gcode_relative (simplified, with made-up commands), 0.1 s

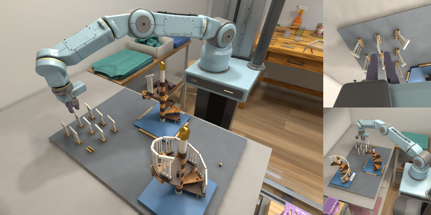R 696 -317 112, -3 0 -100, -100 0 3, 14. Base. Camera 939 285 566, -63 -45 -64, -57 82 -1

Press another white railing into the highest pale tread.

G91 G1 X0.0 Y0.0 Z-1.9 A0.2 B-0.2 C-0.2 S14.0
